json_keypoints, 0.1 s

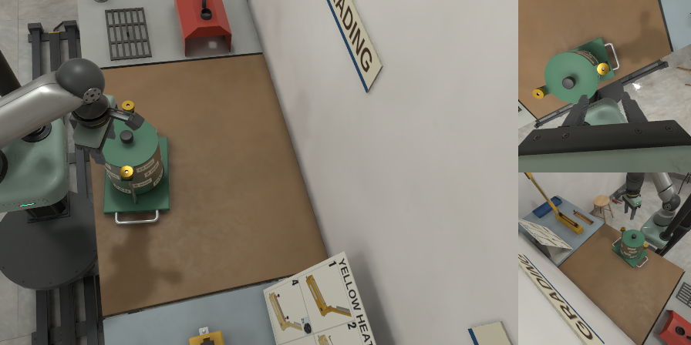R 174 367 322, -1 -1 -100, 92 -39 -1, 55. Base. Camera 684 480 1149, -42 22 -88, 23 96 13
{"arm": {"points": [174.9, 367.7, 442.4, 139.0, 381.3, 322.6, 208.5, 352.2, 322.2]}, "base": [0.0, 0.0, 0.000]}

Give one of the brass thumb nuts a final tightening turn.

{"done": true}
